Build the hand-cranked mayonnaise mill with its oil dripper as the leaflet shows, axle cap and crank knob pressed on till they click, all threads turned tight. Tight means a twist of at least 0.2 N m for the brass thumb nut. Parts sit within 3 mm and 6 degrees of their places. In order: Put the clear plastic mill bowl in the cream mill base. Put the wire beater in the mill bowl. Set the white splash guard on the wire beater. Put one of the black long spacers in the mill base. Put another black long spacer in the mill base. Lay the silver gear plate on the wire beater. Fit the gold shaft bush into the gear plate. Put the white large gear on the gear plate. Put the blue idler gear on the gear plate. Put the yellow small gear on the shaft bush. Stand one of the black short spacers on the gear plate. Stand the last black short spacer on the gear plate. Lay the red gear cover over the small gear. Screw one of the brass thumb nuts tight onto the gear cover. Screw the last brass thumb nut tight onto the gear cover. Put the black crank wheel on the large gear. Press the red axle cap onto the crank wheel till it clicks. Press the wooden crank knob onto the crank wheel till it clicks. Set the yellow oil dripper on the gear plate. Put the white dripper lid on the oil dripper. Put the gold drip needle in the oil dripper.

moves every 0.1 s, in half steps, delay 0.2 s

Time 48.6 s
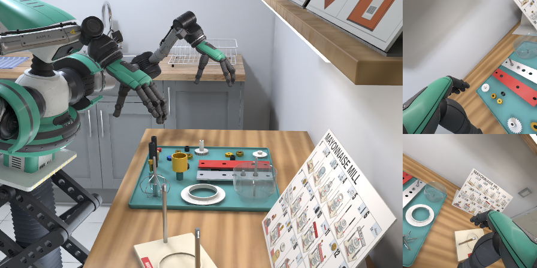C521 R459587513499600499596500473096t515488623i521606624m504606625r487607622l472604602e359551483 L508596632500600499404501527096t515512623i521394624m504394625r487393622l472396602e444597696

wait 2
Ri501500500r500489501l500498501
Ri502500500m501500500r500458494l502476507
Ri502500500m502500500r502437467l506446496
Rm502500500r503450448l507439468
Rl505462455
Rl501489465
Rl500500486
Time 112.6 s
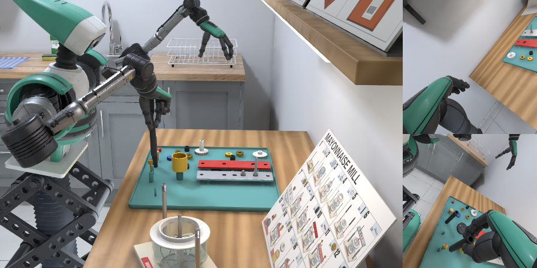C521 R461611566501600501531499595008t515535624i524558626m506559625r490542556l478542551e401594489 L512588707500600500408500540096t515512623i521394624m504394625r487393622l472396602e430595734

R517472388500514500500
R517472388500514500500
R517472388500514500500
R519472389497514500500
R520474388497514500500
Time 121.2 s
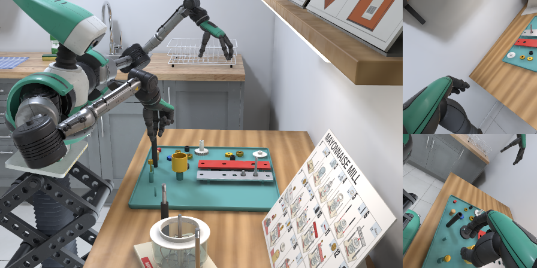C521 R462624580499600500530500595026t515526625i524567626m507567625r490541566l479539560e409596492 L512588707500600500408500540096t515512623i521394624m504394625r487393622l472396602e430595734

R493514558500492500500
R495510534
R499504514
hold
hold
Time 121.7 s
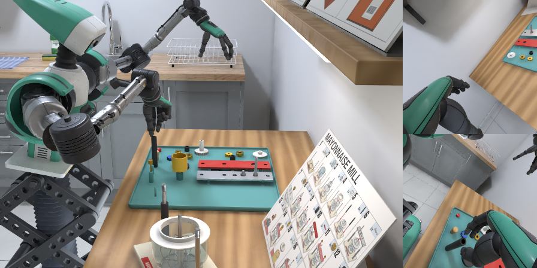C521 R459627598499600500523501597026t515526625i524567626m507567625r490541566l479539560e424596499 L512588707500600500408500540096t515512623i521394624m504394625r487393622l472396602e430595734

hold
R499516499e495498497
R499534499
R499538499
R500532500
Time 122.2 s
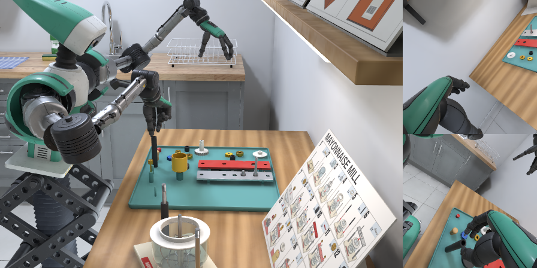C521 R459629599499600500523500597026t515526625i524567626m507567625r490541566l479539560e424596499 L512588707500600500408500540096t515512623i521394624m504394625r487393622l472396602e430595734

R500520500
hold
hold
hold
Rt500506500i500494500m500495500
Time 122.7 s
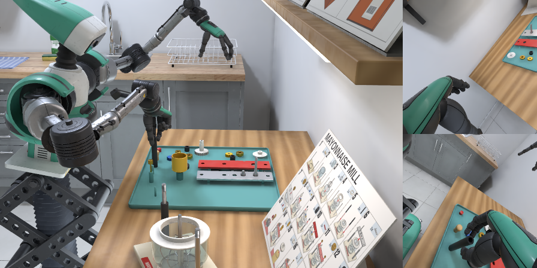C521 R459636599499600500523500597026t515526625i524567626m507567625r490541566l479539560e423599498 L512588707500600500408500540096t515512623i521394624m504394625r487393622l472396602e430595734

hold
Rt500506500i500494500m500495500
Rt500505500i500494500m500495500
Rt500505500i500494500m500495500
Rt500500499i500493500m500499500
Rt501506498i499498499m500498499
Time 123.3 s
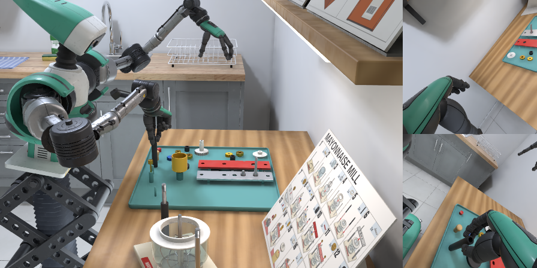C521 R459636599500600500523500597012t515533625i524559626m507561626r490541566l479539560e423599498 L512588707500600500408500540096t515512623i521394624m504394625r487393622l472396602e430595734

Rt501512496i499497497m499496497r500500497l500500498
Rt502516495i499496497m499494497
Rt501512497m500495498r500500497l501500497
Rt501510497r500500497
Rr500500497l501501497
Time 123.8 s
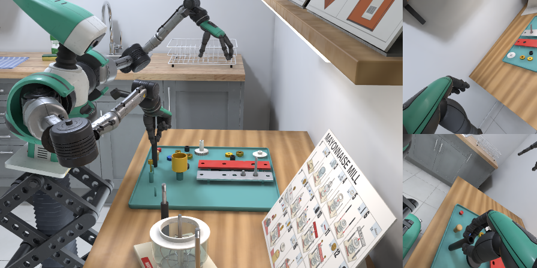C521 R459636599500600500523500597009t515535624i524558625m506560625r490541564l479539558e423599498 L512588707500600500408500540096t515512623i521394624m504394625r487393622l472396602e430595734

Ri498494498m500494498r500500497
hold
Rt502510497r500500497l500500498
R500488500
R500470500
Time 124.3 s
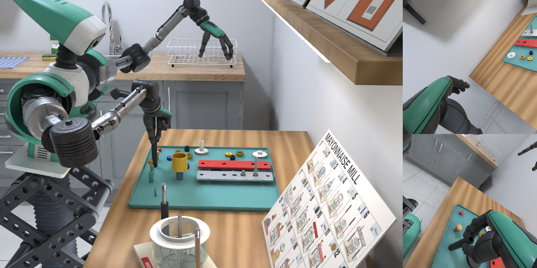C521 R459636599500600500523500597009t515535624i524558625m507560625r490541560l479540554e423599498 L512588707500600500408500540096t515512623i521394624m504394625r487393622l472396602e430595734

R500452497500502500500r499501498l500501498
R501442489500504500500
R506442465500514500500
R515452433500528500500r500501499l500501499
R519460408500538500500
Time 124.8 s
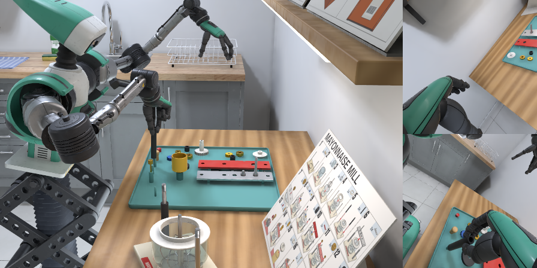C521 R460626597500600500525500597009t515535624i524558625m507560625r490541557l479541551e423596498 L512588707500600500408500540096t515512623i521394624m504394625r487393622l472396602e430595734

R520464396500542500500t502511496m499494497r500502499
R521466395500544500500t502513496i499493498
R523470394499546501500t502514496m499493497
R524474392497546500500i498492498
R524476389497546500500
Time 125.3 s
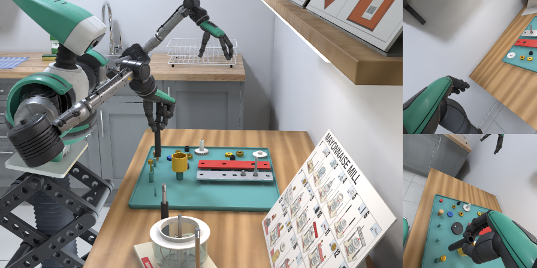C521 R464617576500600501553499585009t515535624i524558625m506559625r490543556l478542551e405594490 L511588706500600500408500540096t515512623i521394624m504394625r487393622l472396602e430595734

R526478388499548501500
R524478389500548500500
R524480389500546500500
R524480389497546500500
R524480389497546500500
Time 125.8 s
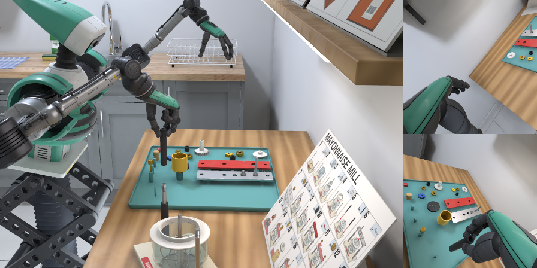C521 R470611548500600501583500555009t515535624i523558626m505559625r490543556l478542551e388595488 L512588707500600500408500540096t515512623i521394624m504394625r487393622l472396602e430595734

R524480389499546499500
R524480389500548500500
R524478389499548501500
R524478389499546501500
R526480391497546500500
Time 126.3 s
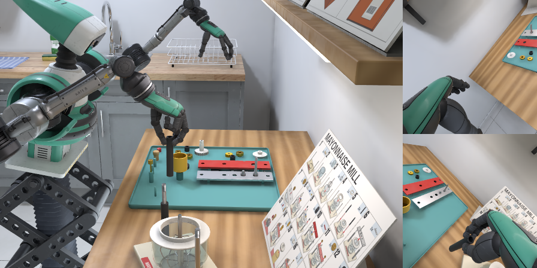C521 R476605516500600501599500513009t515535624i523558626m505559625r490543556l478542551e381595488 L511588707500600500408500540096t515512623i521394624m504394625r487393622l472396602e430595734

R526480391497546500500
R524480389499546499500
R524478389499546499500t501513495i499491496
R524480389497548500500
R527480390497548500500e547490504 Le501500501
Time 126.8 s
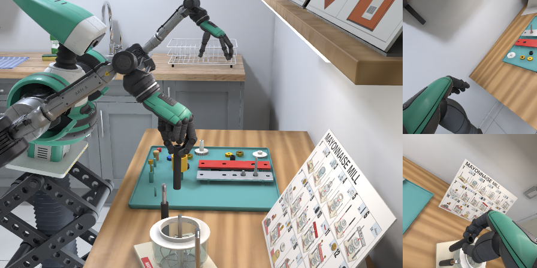C521 R482600488500600501596500472009t515535624i524558626m505559625r490543556l478542551e385594488 L512588707500600500408500540096t515512623i521394624m504394625r487393622l472396602e430595734

R527480390497546500500e552486507
R527476390499546499500i498493498e559484509
R527480390497548500500e569482514
R526480394497546500500e571476519
R524482404497542500500e570472524
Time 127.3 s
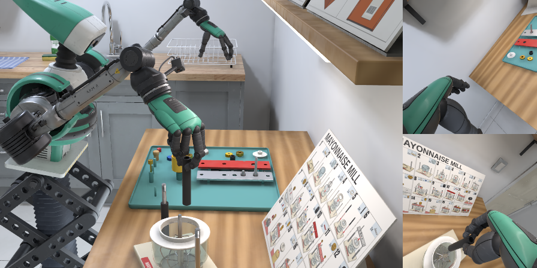C521 R488595459500600501577501436008t514535624i524557625m505559625r490543556l478542551e398592489 L511588707500600500408500540096t515512623i521394624m504394625r487393622l472396602e430596734

R521488422496534498500e560472524 Le499500501
R517498444496524498500
R510504467496514501500
R506500486
R501498499497502500500
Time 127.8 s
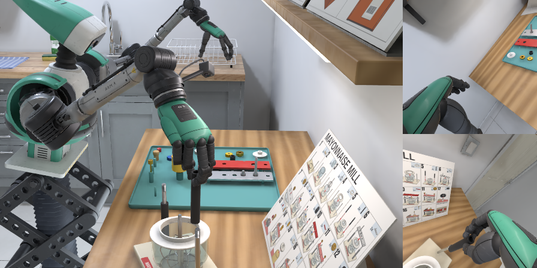C521 R493593439500600501554501416008t514535624i524557625m505559625r490543556l478542551e414586495 L512588707500600500408500540096t515512623i521394624m504394625r487393622l472396602e430595734

hold
R500500500t503513496i498492497
R500504500499500499500
R500512503496500496500
R498516504495500494500
